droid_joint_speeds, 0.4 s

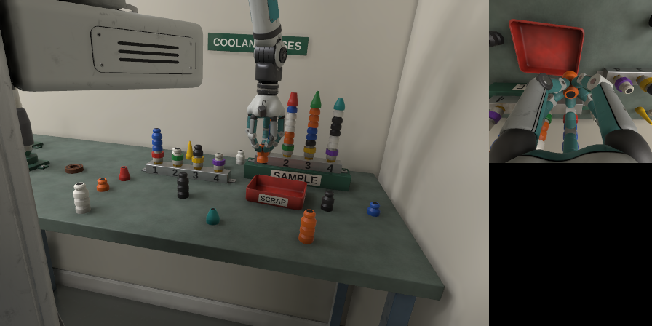R joints -11 45 109 0 25 -59, 542 98 1000, 1 0 -100, 34 94 0, 17, tips 0 -16 146, 16 -5 146, 10 14 147, -10 13 146, -16 -5 147. Torso joints 911. Base. Camera -85 -428 1231, 68 65 -33, 70 -71 6

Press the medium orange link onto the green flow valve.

[-0.50, -0.18, 0.20, -0.01, -0.02, 0.73, 0.77, 0.000, 0.000, 0.000, 0.000, 0.000, 0.000, 0.000, 0.000, 0.000, 0.000, 0.000, 0.000, 0.000, 0.000, 0.000, 0.000, 0.000, 0.000, 0.000]
